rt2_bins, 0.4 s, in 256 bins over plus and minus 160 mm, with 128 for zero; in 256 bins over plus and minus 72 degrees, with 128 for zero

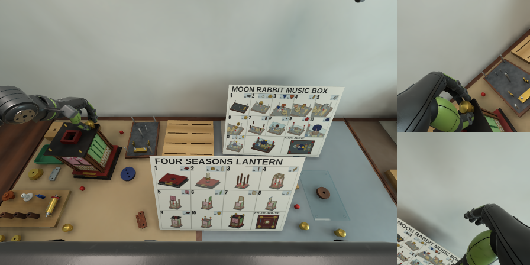R 530 -289 572, -1 0 -100, 100 0 -1, 96, tips 15 -12 123, 21 106 124, 4 106 125, -13 107 122, -28 104 102. L 458 378 215, 0 1 -100, -99 12 0, 18, tips 15 -30 124, 24 -62 126, 6 -63 125, -10 -42 56, -22 -42 51. Base. Head 0 55. Camera 95 1 681, 57 0 -82, 0 -100 0

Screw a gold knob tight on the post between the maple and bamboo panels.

0 128 128 128 128 128 128 0 128 128 128 128 128 128 128 128 128 128 128 128 128 128 128 129 128 128 128 128 81 248 128 128 128 128 128 128 128 128 128 128 128 128 128 128 128 128 128 128 128 128
